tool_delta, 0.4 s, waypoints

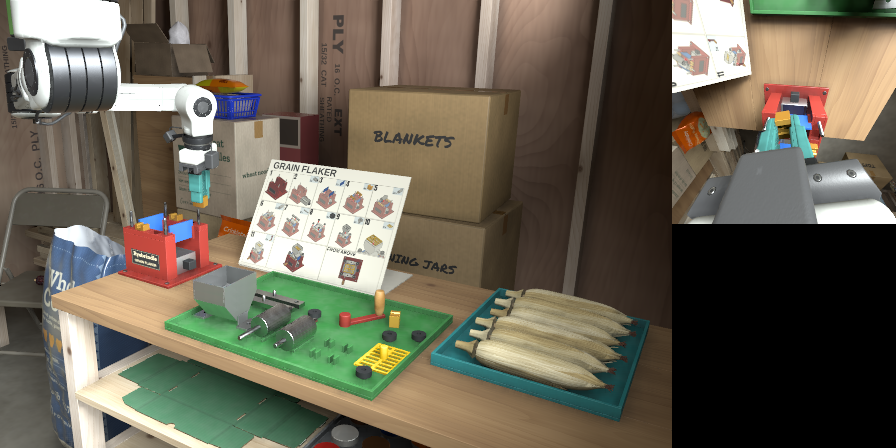R -323 333 1415, -4 99 15, -33 13 -94, 20. Base. Camera 544, 0 27 96, 100 -2 0

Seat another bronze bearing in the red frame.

R436452532503500523480 B500500500
